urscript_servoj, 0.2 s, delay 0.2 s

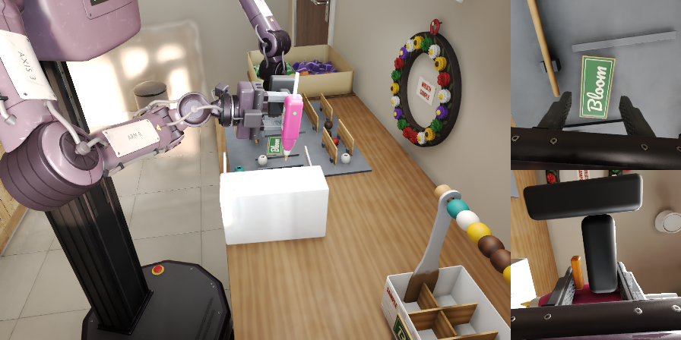R joints 36 30 -101 107 64 -31 -61, 477 37 304, 91 38 -15, 14 4 99, 50. L joints 70 61 -122 90 -39 -9 35, 374 369 60, 1 -1 -100, 99 13 1, 64. Torso joints 888. Base. Camera 569 -672 656, -20 79 -57, 98 22 -5
servoj([0.6217, 0.5195, -1.7612, 1.8744, 1.1098, -0.5383, -1.0645]) # right
rq_move(139) # right
servoj([1.2171, 1.0616, -2.1279, 1.5636, -0.6892, -0.1651, 0.6084]) # left
rq_move(106) # left
set_torso([0.888])
set_base([0.000, 0.000, 0.0000])

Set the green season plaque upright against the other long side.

servoj([0.6216, 0.5197, -1.7608, 1.8753, 1.1101, -0.5376, -1.0633]) # right
rq_move(145) # right
servoj([1.2015, 1.0475, -2.1274, 1.5437, -0.6757, -0.1615, 0.6066]) # left
set_base([0.000, 0.000, -0.0001])
